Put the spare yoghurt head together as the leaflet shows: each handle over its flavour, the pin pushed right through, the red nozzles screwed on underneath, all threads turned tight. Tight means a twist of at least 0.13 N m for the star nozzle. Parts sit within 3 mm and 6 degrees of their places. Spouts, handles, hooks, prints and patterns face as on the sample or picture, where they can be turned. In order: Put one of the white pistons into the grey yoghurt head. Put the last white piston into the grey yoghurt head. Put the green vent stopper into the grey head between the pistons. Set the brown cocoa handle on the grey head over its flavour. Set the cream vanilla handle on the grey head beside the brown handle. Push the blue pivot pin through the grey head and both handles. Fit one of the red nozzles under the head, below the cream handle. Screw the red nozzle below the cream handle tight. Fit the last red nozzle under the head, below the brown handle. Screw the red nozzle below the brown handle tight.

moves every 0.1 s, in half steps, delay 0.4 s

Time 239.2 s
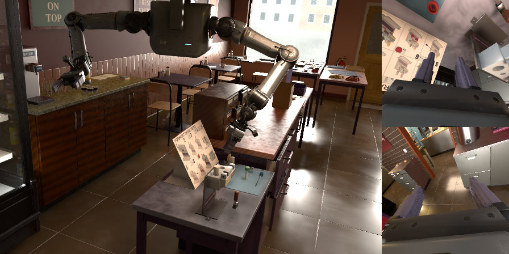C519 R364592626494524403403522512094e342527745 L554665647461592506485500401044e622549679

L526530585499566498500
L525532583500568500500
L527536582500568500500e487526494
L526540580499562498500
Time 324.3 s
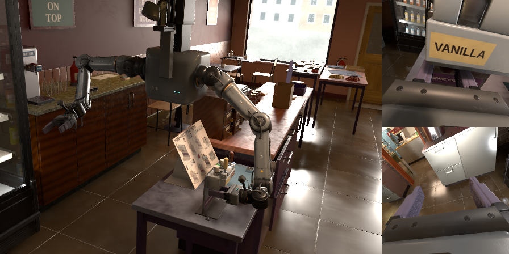C519 R338652648469524408409522536094e347588769 L533688589409507540540500591042e588621627

L527500498
L526500496
L524500497
hold
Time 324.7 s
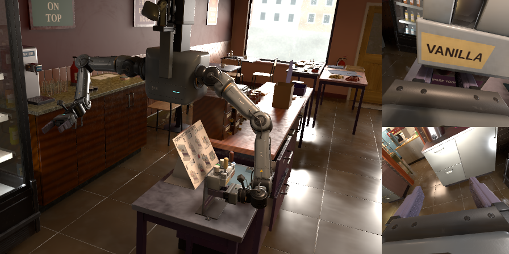C519 R337652648469524408409522536094e347587769 L533688590409507540540500592042e589621628

hold
hold
L510500501
L504500500
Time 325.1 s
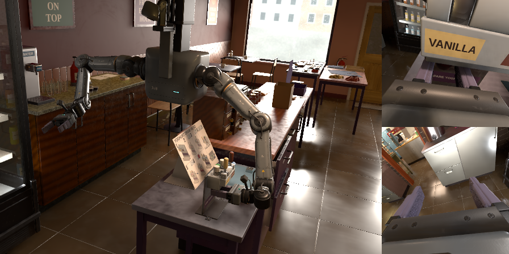C519 R337652648469524408409522536094e347588769 L536688589409507540540500592043e589622628

L502500499
L499500498
L499500498
hold
L500500500500500500492
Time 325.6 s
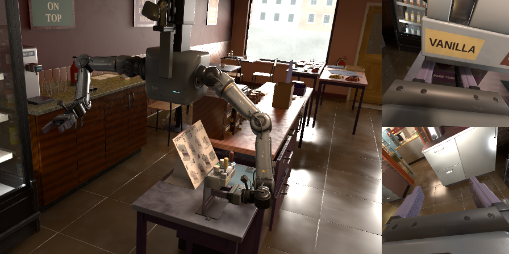C519 R338652648469524408409522536094e347588769 L536688589409507540540500592042e589622628

hold
hold
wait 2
L501500502500500500496
hold
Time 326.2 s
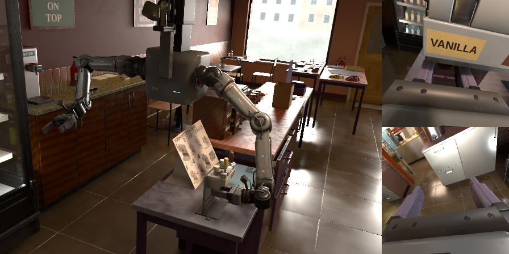C519 R338652648469524408409522536094e347588769 L536688589409507540540500592042e588622628

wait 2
L501500502500498500500
L501500502500492500500
L500500500500482500500
L500500500501474502500
L502500499500468500500
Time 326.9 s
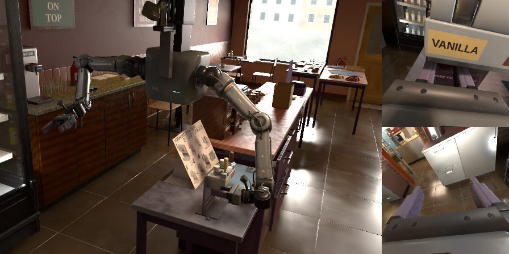C519 R338652648469524408409522536094e347588769 L536688589409507540540500592036e588622628

L503500498500466500500
L504500500500466500500
L504500500499468498500
L504500500501476497500
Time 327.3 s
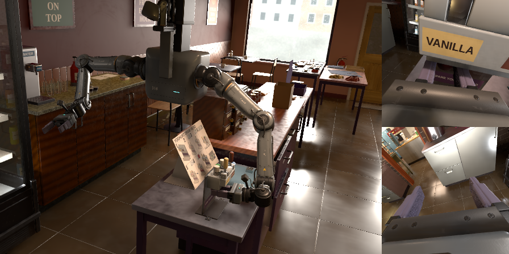C519 R337652648469524408409522536094e347588769 L535688588404507526526500597037e594620632

L503500501502482499500
L503500501502484499500
hold
hold
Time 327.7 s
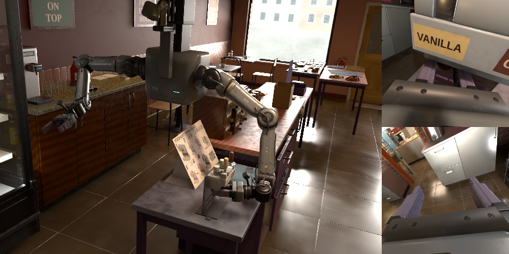C519 R337652648469524408409522536094e347588769 L535688588401506510510501600036e598618637

L501500502500500500500
hold
hold
hold
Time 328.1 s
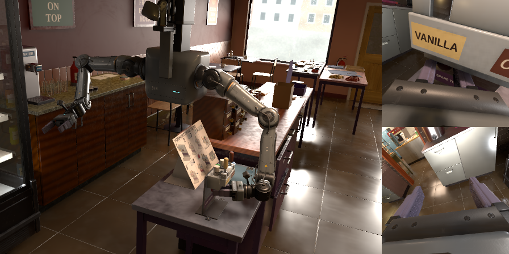C519 R337652648469524408409522536094e347588769 L535688588400506506506501600036e599618638

L501500502
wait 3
L501500502500500500510
L501500502500500500506
hold
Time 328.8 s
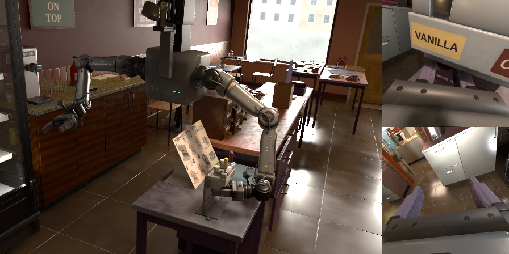C519 R338652648469524408409522536094e347588769 L535688588400506506506501600036e599618638

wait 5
L499500498
hold
hold
hold
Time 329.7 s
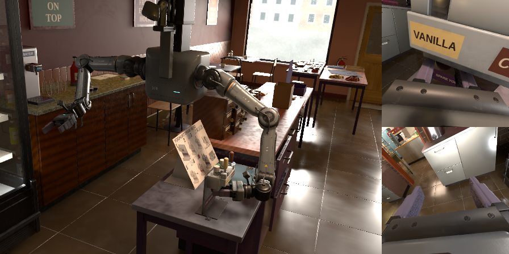C519 R338652648469524408409522536094e347588769 L535688588400506506506501600042e599618638

L504500500502498499500
L513500499
L524500501501502497500
L534500502499508498500
L550500505499508498500
L563504518501506497500
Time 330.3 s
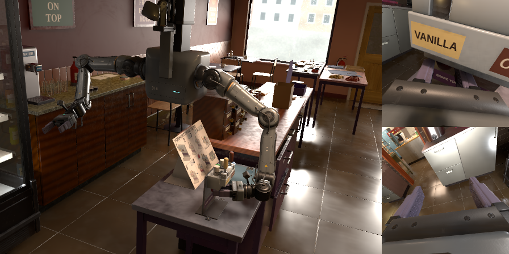C519 R338652648469524408409522536094e347588769 L536688588400506505505500600042e599618639

L569506540500500493500
L566508562500490488500
L556510583500482484500
L542512599499476479500
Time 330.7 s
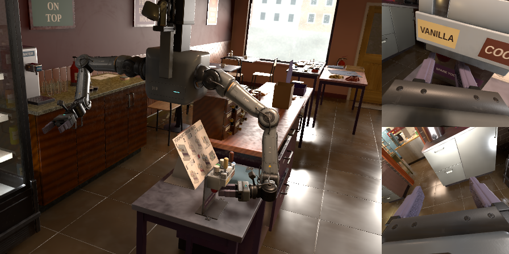C519 R337652648469524408409522536094e347588769 L547689590401508510510500599042e600620641

L529512609501474478500
L521512611503474477512
L516514614504474476500
L512514615504474476500
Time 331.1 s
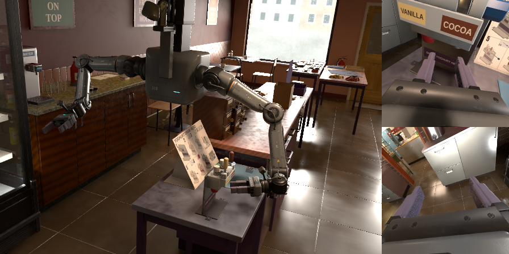C519 R338652648469524408409522536094e347587769 L559691604402519500500500600042e609606647

L507516615505472478500
L505516615507472477500
L502516614510474478500
L502518614510474478500
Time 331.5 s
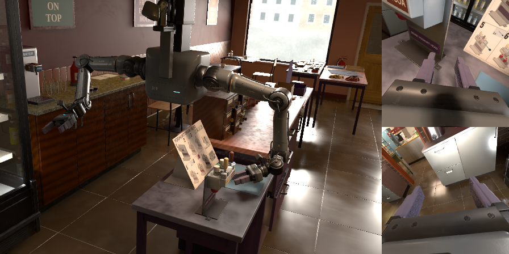C519 R338652648469524408409522536094e347588769 L563693629409536481480500598042e611591644

L499520613511474479500
L494520609512476481500
L493520591510478482500
L495518571509482488500
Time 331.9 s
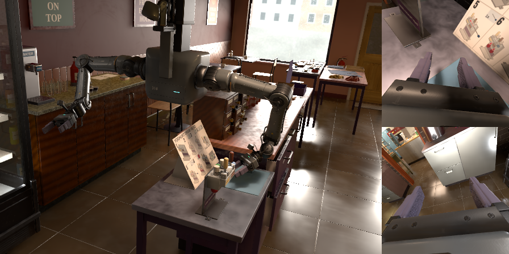C519 R338652648469524408409522536094e347588769 L565697655423553466459500591054e613593649

L496512547505490492500
L497508525504494495500
L498504508
hold
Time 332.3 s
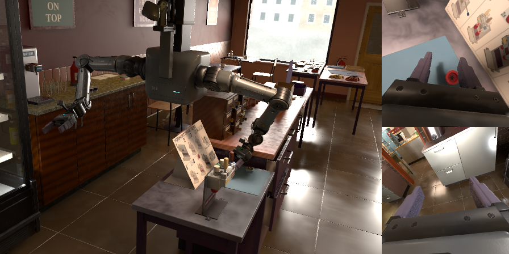C519 R338652648469524408409522536094e347588769 L564701677439566457443500582054e615600661

hold
L502512499
L502524496
L502534496
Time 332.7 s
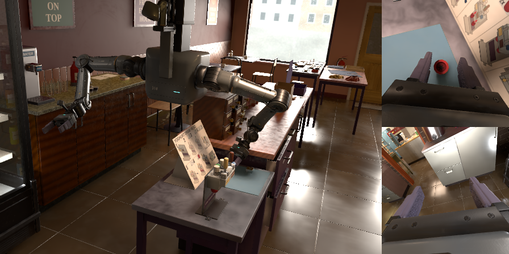C519 R338652648469524408409522536094e347588769 L563703682442569456440500580054e615601664

L502540499
L500534500
L499524498
L502512499
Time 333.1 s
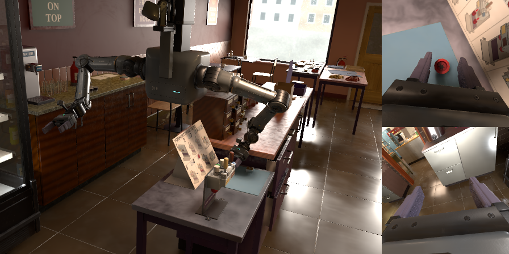C519 R338652648469524408409522536094e347588769 L564706682442569456440500580054e615603666

hold
hold
L500500500500500500480
hold
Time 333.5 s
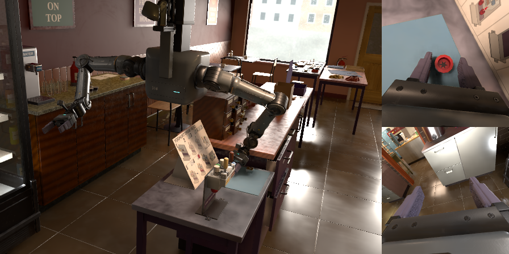C519 R338652648469524408409522536094e347588769 L564713682442569457440500580054e615607668

hold
hold
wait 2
L500500500500500500496
hold
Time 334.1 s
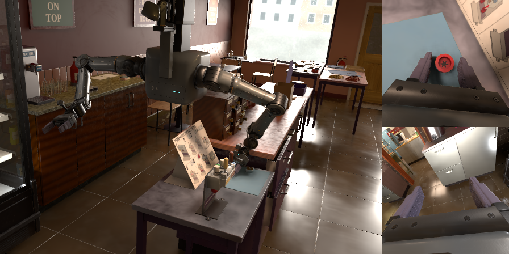C519 R338652648469524408409522536094e347588769 L564713682442569457440500580047e615607668

hold
R500498500 L500496500
R500490500e500490500 L500490500e501488502
R500478500e500480500 L500480500e499478503
R500470500e500470500 L500470500e499468503
R500462500e500462500 L500460500e500460500
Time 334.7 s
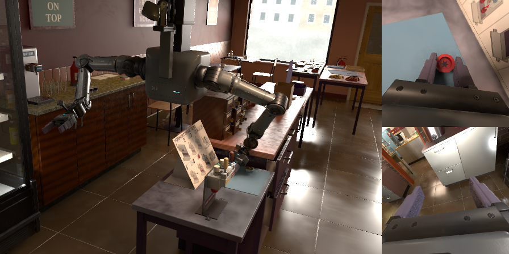C519 R338652648469524408409522536094e347587769 L564712682442569457440500580036e615606668

R500452500e499452498 L501452502e501454497
R500446500e499446498 L500448500e502452496
R500458500e500456500 L500456500e501460497
R500462500e500462500 L500462500e500464500
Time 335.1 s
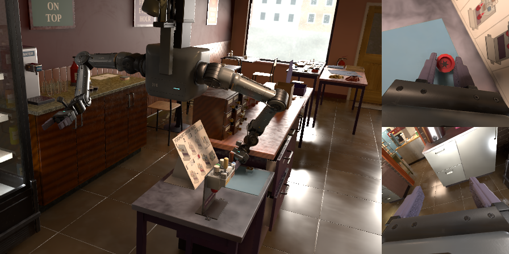C519 R338645648469524408409522536094e347581769 L564706682442569457440500580036e615599668

R500464500e500464500 L499464498e499464503
R500458500e500458500 L498460501e500460500
R500460500e500460500 L500460500e500460500
R500460500e500460500 L500460500e500460500
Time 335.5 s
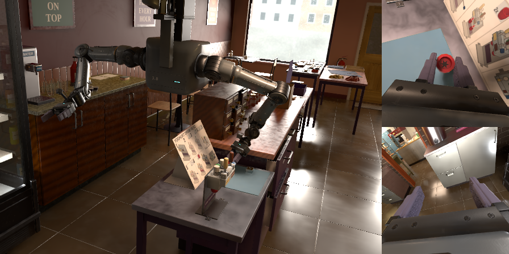C519 R338635648469524408409522536094e347570769 L564696682442569457440500580036e615590668

R500462500e500462500 L500462500e498462501
R500458500e500458500 L500458500e500458500
R500458500e500458500 L500458500e500458500
R500460500e500460500 L500460500e500460500
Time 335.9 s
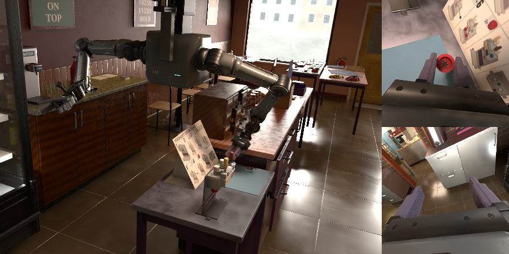C519 R338626648469524408409522536094e346561769 L564687682442569457440500580036e615581668

R500464500e500464500 L500462500e501462502
R500466500e500466500 L500466500e499466503
R500462500e500462500 L500462500e498464501
R500456500e500456500 L500456500e500456500
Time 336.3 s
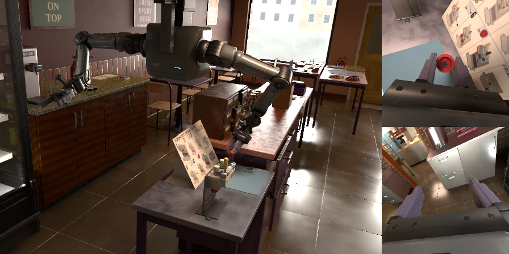C519 R338617648469524408409522536094e346552769 L564677682442569457440500580036e615572668

R500456500e500458500 L500458500e501456502
R500464500e501466502 L500464500e499462503
R500474500e501476502 L500474500e499470506
R500486500 L500486500e499482506
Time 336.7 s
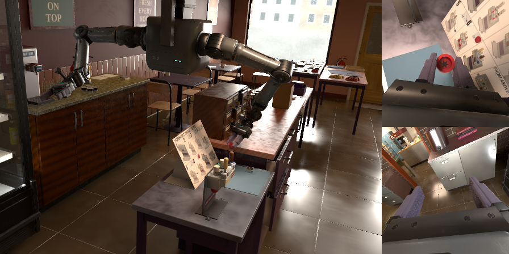C519 R338608648469524408409522536094e346543769 L564669682442569457440500580036e615563668

hold
hold
hold
hold
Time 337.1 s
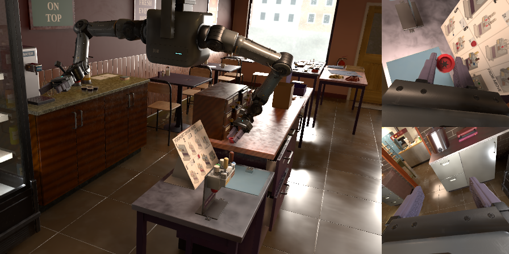C519 R338602648469524408409522536094e347537769 L564663682442569457440500580036e615556669

hold
L499496491500498500500
L495494480500496500500
L489488455500490500500
L484482432500484500500
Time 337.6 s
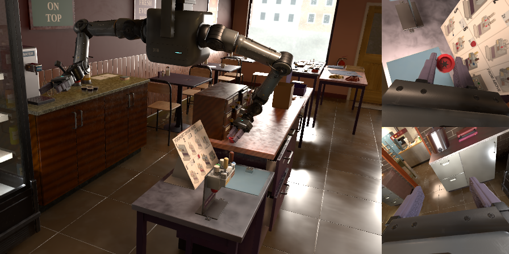C519 R338602648469524408409522536094e347537769 L564663682442569457440500580036e615556669

L477476409500476500500
L474472392500468500500
L470470382500464500500
L472472381500462500500
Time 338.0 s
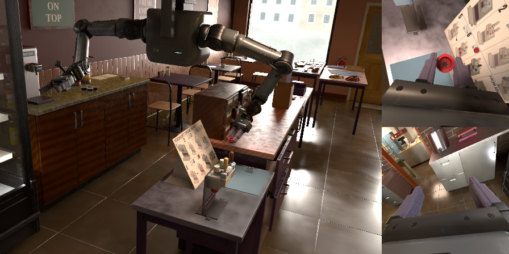C519 R338602648469524408409522536094e347537769 L561660672446569452434500575036e615553664

L471474380498462501500
L472478381497464499500
L471484384500468500500
L470488387500474500500
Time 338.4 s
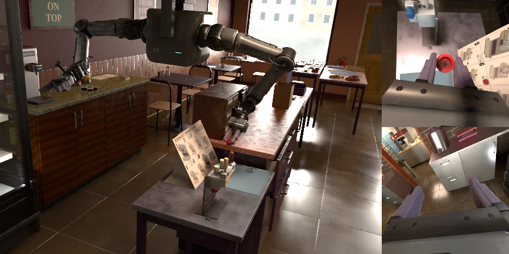C519 R338602648469524408409522536094e347537769 L555654647460570440416500555036e613549655

L472498397500482500500
L477508413500490500500
L484512435
L488512458
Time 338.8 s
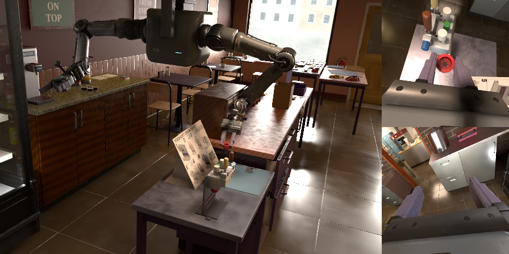C519 R338602648469524408409522536094e347537769 L547650618477569431405500531036e612549649

L494510478502500499500
L496504490
hold
hold
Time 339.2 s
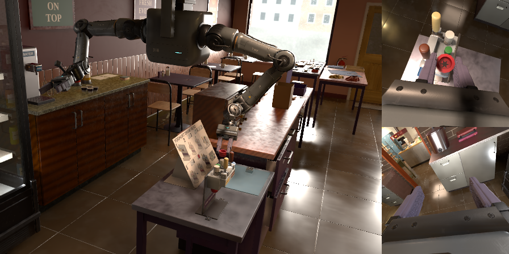C519 R338602648469524408409522536094e347537769 L544653606479569430404500529036e610550647

hold
L500502500
hold
hold
L500502500
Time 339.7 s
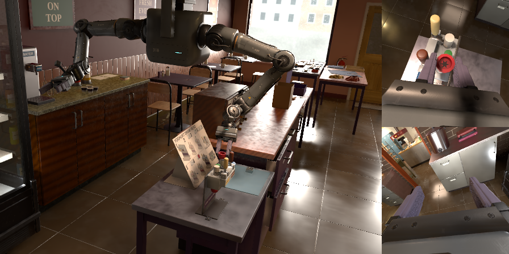C519 R338602648469524408409522536094e347537769 L544653604480569431404500528036e610550647

L500506500
L500510500
L500510500
L500506500
L500504500500500500510
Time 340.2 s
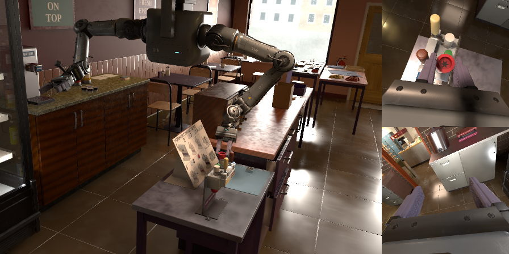C519 R338602648469524408409522536094e347537769 L544654604480569431404500528036e610551647

L500502500500500500506
hold
hold
hold
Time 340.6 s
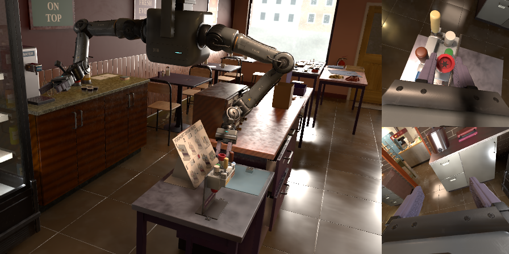C519 R338602648469524408409522536094e347537769 L544656604480569431404500528036e610552648

hold
hold
hold
L500500500497500502500
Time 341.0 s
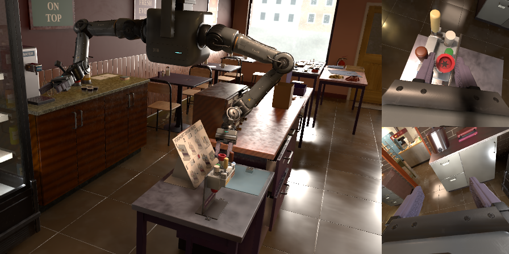C519 R338602648469524408409522536094e347537769 L544656604480569431404500528042e610553648

L500500500490500504500
L501504502481500507500
L500506500470500509500
L500506500462498511500
L500504500458498512500
L501504502455500511500
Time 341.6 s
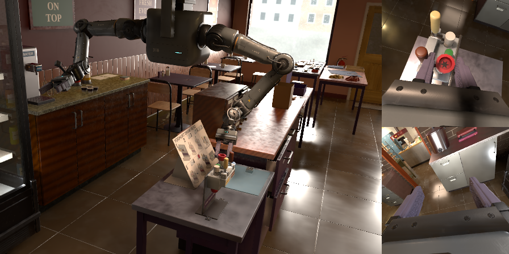C519 R338602648469524408409522536094e347537769 L544656604478565427404500529042e610557651

L498502501456500513500
L498502501461500512500e461572566
L500502500466500509500e460562565
L502504503477500505500
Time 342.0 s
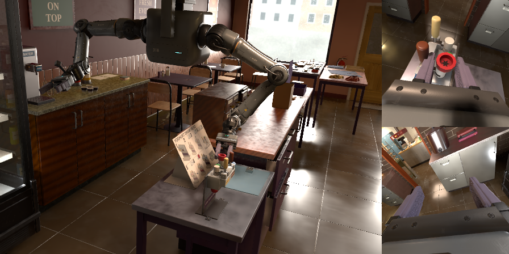C519 R338602648469524408409522536094e347537769 L544657604474539412404500528042e606574665

L501500502488500503492e481522526
hold
L500502500498500501500
hold
